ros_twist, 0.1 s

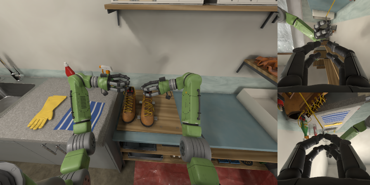R 594 6 316, 14 91 -40, -98 19 10, 1, tips 18 -8 147, 18 8 147, -18 6 147, -18 -5 147. L 573 103 378, 13 -99 -8, 99 13 -4, 14, tips 19 15 147, 18 -15 147, -18 -15 147, -18 15 147. Base. Camera 117 14 723, 74 4 -67, 6 -100 1

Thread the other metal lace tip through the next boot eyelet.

right_twist: {linear: {x: -0.026, y: -0.029, z: 0.091}, angular: {x: 0.73, y: 0.28, z: -0.01}}
right_gripper: {position: 0.000}
right_thumb: {thumb_x: 0.000, thumb_y: 0.000, thumb_z: 0.000}
right_index: {index_x: 0.000, index_y: 0.010, index_z: 0.010}
right_middle: {middle_x: 0.000, middle_y: 0.000, middle_z: 0.000}
right_ring: {ring_x: 0.000, ring_y: -0.010, ring_z: 0.010}
left_twist: {linear: {x: -0.009, y: -0.065, z: 0.074}, angular: {x: -0.43, y: 0.46, z: -0.05}}
left_gripper: {position: 0.014}
left_thumb: {thumb_x: 0.000, thumb_y: 0.000, thumb_z: 0.000}
left_index: {index_x: 0.000, index_y: 0.000, index_z: 0.000}
left_middle: {middle_x: 0.000, middle_y: 0.000, middle_z: 0.000}
left_ring: {ring_x: 0.000, ring_y: 0.000, ring_z: 0.000}
cmd_vel: {linear: {x: 0.000, y: 0.000}, angular: {z: 0.00}}
